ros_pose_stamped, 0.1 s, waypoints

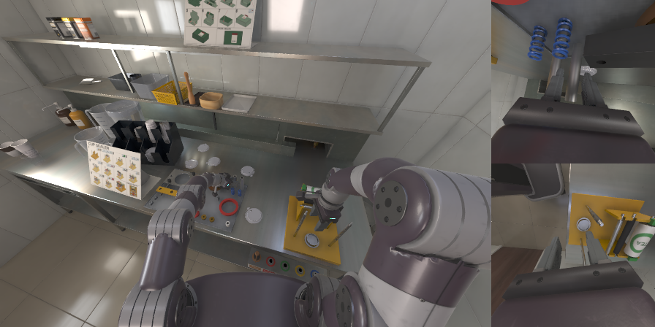R 313 -258 316, -1 0 -100, 100 0 -1, 48. L 695 77 80, 51 -54 -67, 73 69 0, 36. Base. Camera 28 0 882, 72 0 -70, 0 -100 0
right_pose: {position: {x: 0.3128, y: -0.2576, z: 0.3163}, orientation: {x: -0.706, y: -0.708, z: 0.002, w: 0.005}}
right_gripper: {position: 0.0478}
left_pose: {position: {x: 0.6949, y: 0.0774, z: 0.0797}, orientation: {x: 0.361, y: 0.839, z: -0.163, w: 0.373}}
left_gripper: {position: 0.0365}
base: {forward: 0.0000, left: 0.0000, turn_left: 0.000}

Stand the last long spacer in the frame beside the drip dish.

right_pose: {position: {x: 0.3108, y: -0.2579, z: 0.3167}, orientation: {x: -0.706, y: -0.708, z: 0.002, w: 0.005}}
left_pose: {position: {x: 0.7011, y: 0.0708, z: 0.0723}, orientation: {x: 0.355, y: 0.840, z: -0.156, w: 0.379}}
base: {forward: -0.0001, left: -0.0003, turn_left: 0.000}
